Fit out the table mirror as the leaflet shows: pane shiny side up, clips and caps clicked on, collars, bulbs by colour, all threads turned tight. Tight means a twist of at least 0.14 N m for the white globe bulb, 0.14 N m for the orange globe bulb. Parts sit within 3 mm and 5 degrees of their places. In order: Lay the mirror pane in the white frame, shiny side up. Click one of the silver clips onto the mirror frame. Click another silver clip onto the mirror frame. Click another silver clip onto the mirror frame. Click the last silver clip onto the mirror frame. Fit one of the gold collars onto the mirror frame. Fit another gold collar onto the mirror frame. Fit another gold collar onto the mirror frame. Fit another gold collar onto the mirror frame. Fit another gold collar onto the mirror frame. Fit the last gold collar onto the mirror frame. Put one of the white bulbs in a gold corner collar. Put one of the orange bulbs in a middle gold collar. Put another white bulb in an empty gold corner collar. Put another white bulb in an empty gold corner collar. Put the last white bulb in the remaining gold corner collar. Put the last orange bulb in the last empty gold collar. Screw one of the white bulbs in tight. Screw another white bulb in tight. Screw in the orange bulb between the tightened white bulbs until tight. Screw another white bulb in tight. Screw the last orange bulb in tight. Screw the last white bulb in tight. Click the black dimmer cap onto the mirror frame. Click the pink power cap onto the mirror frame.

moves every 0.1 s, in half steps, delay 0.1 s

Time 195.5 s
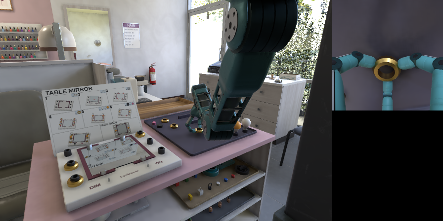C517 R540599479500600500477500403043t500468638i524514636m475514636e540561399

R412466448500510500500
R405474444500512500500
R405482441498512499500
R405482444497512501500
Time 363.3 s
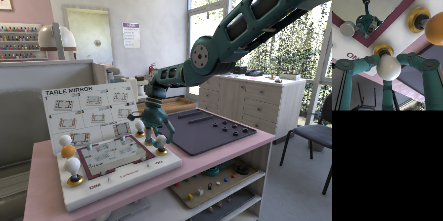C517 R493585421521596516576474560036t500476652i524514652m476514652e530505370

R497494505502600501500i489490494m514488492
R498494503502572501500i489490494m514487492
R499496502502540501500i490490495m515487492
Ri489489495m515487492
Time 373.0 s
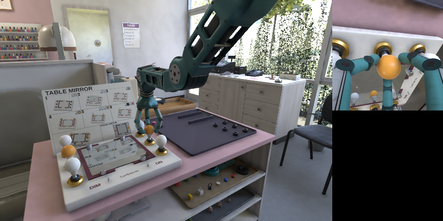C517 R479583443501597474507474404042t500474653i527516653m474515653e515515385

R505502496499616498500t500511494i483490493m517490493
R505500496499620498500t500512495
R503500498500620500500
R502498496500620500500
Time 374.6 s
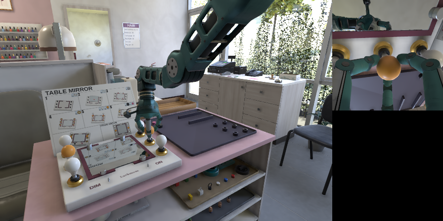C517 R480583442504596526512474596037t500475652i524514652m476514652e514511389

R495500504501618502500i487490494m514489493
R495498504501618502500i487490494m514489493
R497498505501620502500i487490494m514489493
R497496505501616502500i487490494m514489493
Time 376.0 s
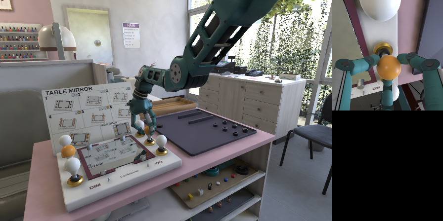C517 R479583442525597499597475495038t500475652i525514652m476514652e516515386

R500496500502486499500t500498500i501501500m499501500
R500498497499468498500t500498499i502501499m499500499
R500500497499448498500t500493500i505503500m496502500
R502502496499420498500m496502499
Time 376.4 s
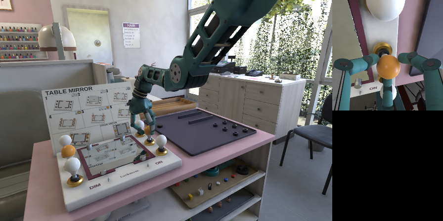C517 R479582442526597503596474510044t500472652i527516652m473516653e515514387

R503502495499396498500i503502501m496502500
R503500495498384501500i500500501m499501500
R503500495498380501500t500499500i499500500
R505500496499380498500
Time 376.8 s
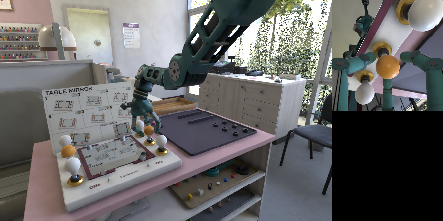C517 R479583442519596518572474564053t500466652i531518653m469518652e515513388

R504500499499380498500
R503500500500382500500
R503500500500382500500
R503500500499380498500
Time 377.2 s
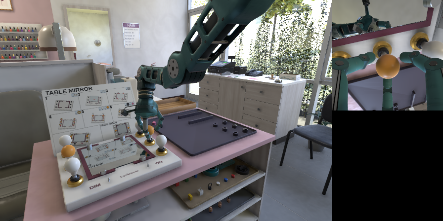C517 R480583442497596526490474596053t500466652i530517652m470517652e514512389

R503500500499380498500
R503500500499382498500
R501500502500382500500
R501498504500380500500
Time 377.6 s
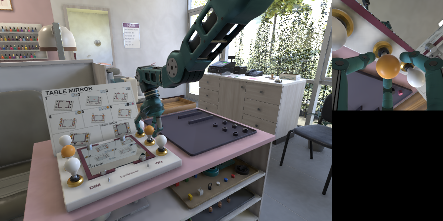C517 R480583442479597515422474557053t500466652i530517652m470517652e513511389

R501500504502380499500
R500500503502380499500
R498500501500382500500
R497500502500380500500
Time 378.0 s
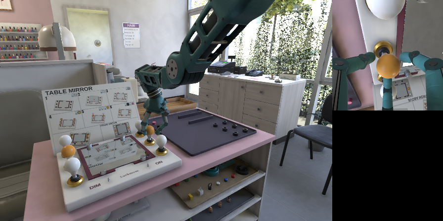C517 R480583443475597494406474478053t500466652i530517652m470517652e513512387

R498500504502382499500
R497500502502382499500
R496500501500382500500
R496500501500380500500
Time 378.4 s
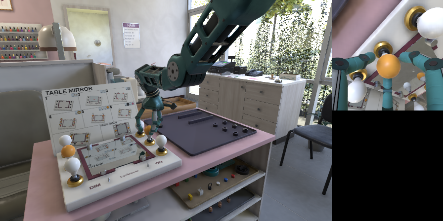C517 R480583443488597477453474416053t500466652i530517652m470517652e514514386

R496500501501384502500
R497500500501404502500
R500500500501430502500
R500500500501462502500
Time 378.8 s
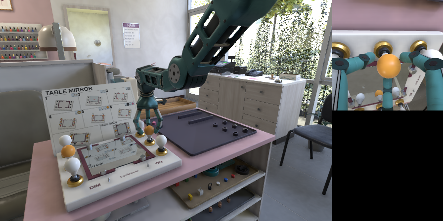C517 R479583443506597475523474406053t500466652i530517652m470517652e515515385

R500500500500486500500
hold
hold
Rt500502500i498499500m502499500
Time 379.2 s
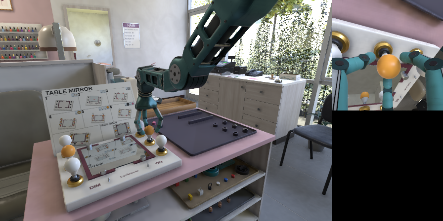C517 R479583443509597476533474409053t500466652i530517652m470517652e515515385

Rt500504500i496498500m504498500
Rt500504500m504498500
Rt500504500i496498500m504498500
Rt500504500i499499500m504498500
R500500500t500504500i500500499m504498500
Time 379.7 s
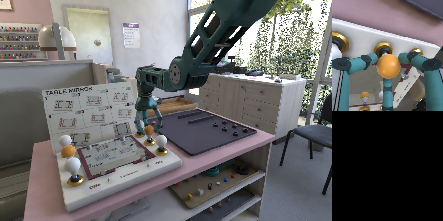C517 R479583443509597476533474409045t500470652i527515653m474515652e515515385

Rt500504500i501500500m501500500
Rt500504500
Rt500502499i496498499m504497498
Rt500506497i490494496m512493495
Rt500511495i484491493m518490492
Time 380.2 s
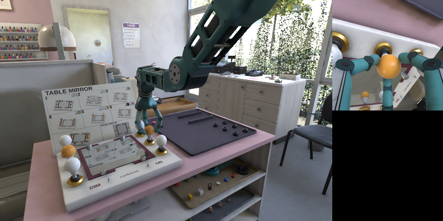C517 R479583443509597476533474409041t500474652i527515652m475514652e515515385

Rt500510496i486492495m515491494
R501498502500504500500t500511496i485492494m516491493
R503498500500524500500i484491494m517490493
R503498500500548500500
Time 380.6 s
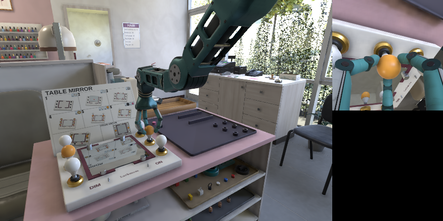C517 R479583443507597475527474407038t500475651i525515652m476514652e515515385

R504498499500580500500t500507497i490494496m512493495
R504498499500606500500
R506498498500618500500t500508497i489494496
R505498496500620500500t500510497i487493495m514492494
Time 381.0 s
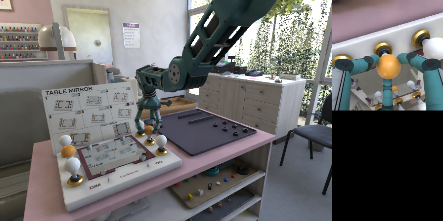C517 R480583443490597476463474411038t500475652i525515652m476514652e514515386

R505498496500620500500t500511496i485492494m516491493
R503498495499620498500
R501498494499620498500m517490492
R501498494498620501500
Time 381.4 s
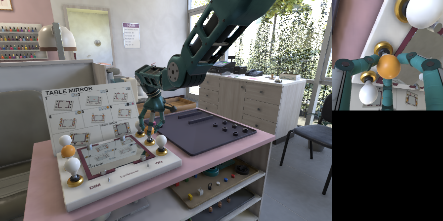C517 R480583443476597492409474469038t500475652i525514652m476514652e513513387

R498498494498620501500
R498498494498620501500
R496498495500620500500
R495498497500618500500
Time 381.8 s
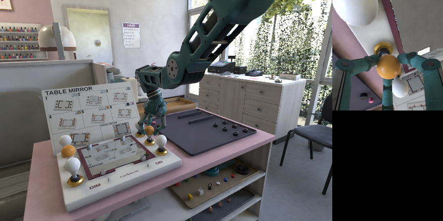C517 R480583442478597513416474548038t500475652i525514652m476514652e513512388

R495498497498620501500
R493498498500620503500
R493498501501620502500
R493498501501620502500
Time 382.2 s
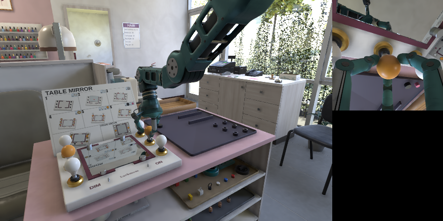C517 R480583442495597526481474595038t500475652i525514652m476514652e513511389

R494498502501620502500
R492498503501620502500
R494498505501620502500
R495498507501620502500i485492494m516489493
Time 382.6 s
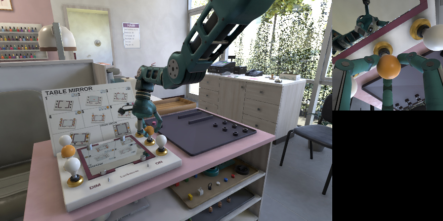C517 R479583442514596522550474583038t500475652i525514652m476514652e514512388

R497498505501620502500i485492494m516489493
R498498507501616502500t500511495i485492494m516489492
R498498507501596502500i485492494m516489492
R498498504503570500500i485492494m516489492
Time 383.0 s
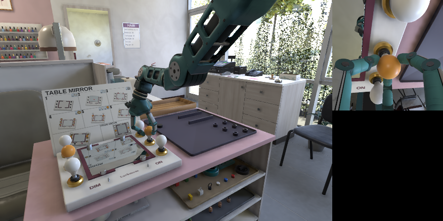C517 R479583442526597502596474512038t500475651i525514652m476514652e515514387

R500498503503538500500i485492494m516489492
Ri485492494m516489492
Ri485492494m516489492
Ri485492494m516489492
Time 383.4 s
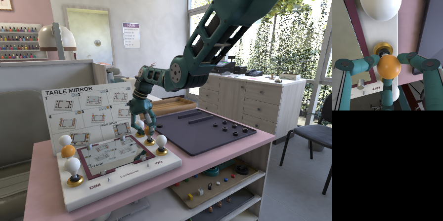C517 R479584442525597499597475495038t500475651i525514652m476514652e515514386

Rt500508497i488494496m512491495
Rt500503499i496498499m504497499
Rt500499500i501500500m499500500
R501498502499494498500t500499500
R500500500499488498500t500498500i501501500m499501500
R502500499500470500500t500498500i502501500m499501500
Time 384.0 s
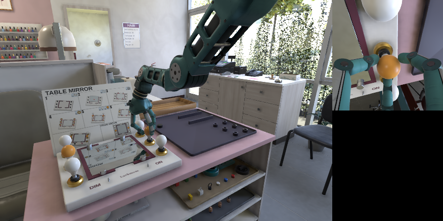C517 R479583443526597500597474499042t500473652i527515652m473515653e515514387

R502500496500448500500t500494500i504502500m497502499
R505500496500418500500t500494500m496502499
R503502495499394498500i502501500
R503502495499382498500t500497501m499501500
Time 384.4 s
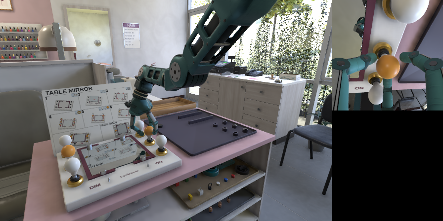C517 R479583442522597513584474548052t500467652i530517652m470517652e515513387

R502500496500382500500
R503498498500382500500
R503500498499382498500
R504500499499380498500
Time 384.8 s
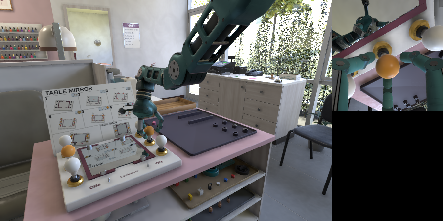C517 R480583442505596526520474594053t500465653i530517652m470517652e514512388

R503500500500382500500
R503500500500382500500
R503500500499382498500
R501500502499380498500
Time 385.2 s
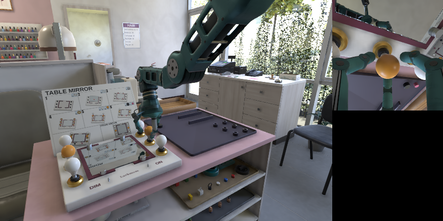C517 R480583442484596521443474578053t500465653i530517652m470517652e513511389

R500500503500380500500
R501500504502380499500
R501500504502382499500
R500500503500382500500
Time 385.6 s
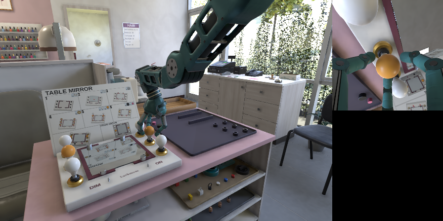C517 R480583443474596503404474509053t500465653i530517652m470517652e513512388

R500500503500380500500
R500500503502380499500
R497500502502380499500
R496500501502382499500
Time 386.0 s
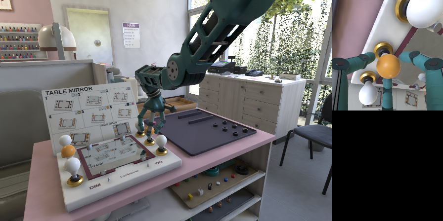C517 R480583443479597484423474442053t500465653i530517652m470517652e513513387

R496498501500382500500
R497500500500382500500
R497500500501384502500
R497500500501404502500
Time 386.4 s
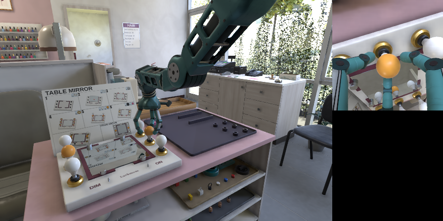C517 R479583443501596474502474404053t500465653i530517652m470517652e514515386

R498500501501430502500
R498500501500462500500
hold
R500500500500498500500
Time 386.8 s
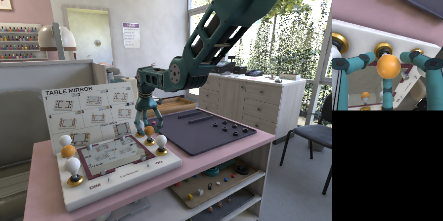C517 R479583443509597476533474409053t500465653i530517652m470517652e515515386

hold
Rt500504500i498499500m502499500
Rt500506500i496498500m504498500
Rt500506500i496498500
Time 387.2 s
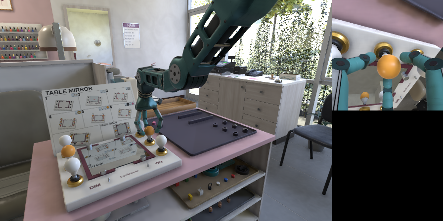C517 R479583443509597476533474409050t500467653i529517652m471517652e515515386

Rt500506500i496498500m504498500
Rt500506500i496498500m504498500
Rt500506500i499500500m504498500
Rt500503499i496498499m503498499
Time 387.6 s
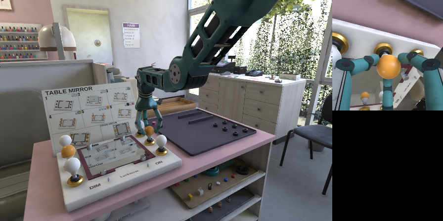C517 R479583443509597476533474409041t500474653i526515653m474515653e515515386

Rt500507496i490494496m509495496
Rt500509495i486492494m512493494
Ri487493495m511494495
R500498500500504500500t500509497
R501496502500524500500
